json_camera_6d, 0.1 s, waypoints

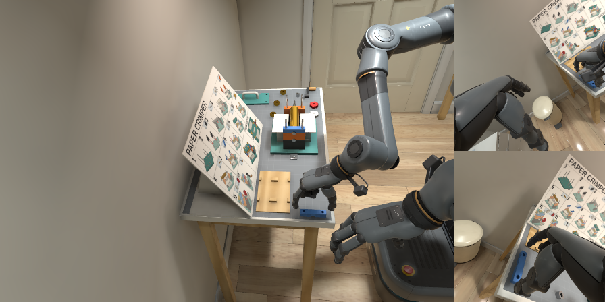R 242 149 906, 11 76 65, -95 -10 28, 52, tips 16 0 123, 28 93 125, 6 44 75, -13 40 67. L 278 183 642, 14 71 69, 99 -4 -16, 96, tips 17 13 122, 29 -106 123, 6 -107 125, -18 -107 121. Base. Camera 1609, -14 -71 -69
{"right": {"position": [0.242, 0.149, 0.906], "rotation": [-0.281, 0.647, -0.709, -0.953, -0.103, 0.284], "gripper": 0.052, "thumb": [0.016, 0.000, 0.123], "index": [0.028, 0.093, 0.125], "middle": [0.006, 0.044, 0.075], "ring": [-0.013, 0.040, 0.067]}, "left": {"position": [0.278, 0.183, 0.642], "rotation": [0.086, -0.706, 0.703, 0.987, -0.038, -0.158], "gripper": 0.096, "thumb": [0.017, 0.013, 0.122], "index": [0.029, -0.106, 0.123], "middle": [0.006, -0.107, 0.125], "ring": [-0.018, -0.107, 0.121]}, "base": [0.000, 0.000, 0.000]}

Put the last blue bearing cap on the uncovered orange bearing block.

{"right": {"position": [0.242, 0.148, 0.906], "rotation": [-0.289, 0.643, -0.709, -0.951, -0.110, 0.288], "gripper": 0.054, "thumb": [0.016, -0.001, 0.123], "index": [0.027, 0.093, 0.124], "middle": [0.006, 0.044, 0.075], "ring": [-0.013, 0.040, 0.066]}, "left": {"position": [0.278, 0.183, 0.642], "rotation": [0.098, -0.704, 0.703, 0.986, -0.027, -0.165], "gripper": 0.096, "thumb": [0.017, 0.013, 0.122], "index": [0.029, -0.106, 0.123], "middle": [0.006, -0.107, 0.125], "ring": [-0.018, -0.107, 0.121]}, "base": [0.000, 0.000, 0.000]}
